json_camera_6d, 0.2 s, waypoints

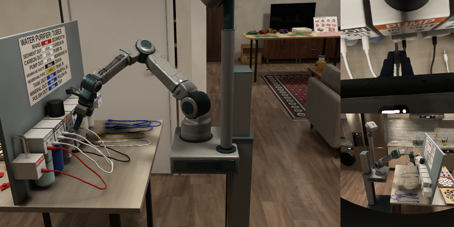R -430 59 1591, -39 85 35, 10 -34 94, 13. Base. Camera 768, -4 -94 -33
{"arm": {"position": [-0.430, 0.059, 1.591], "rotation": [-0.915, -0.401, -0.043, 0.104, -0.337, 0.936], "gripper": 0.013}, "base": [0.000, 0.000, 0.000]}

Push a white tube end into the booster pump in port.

{"arm": {"position": [-0.436, 0.060, 1.592], "rotation": [-0.919, -0.391, -0.046, 0.095, -0.335, 0.938], "gripper": 0.000}, "base": [0.000, 0.000, -0.001]}
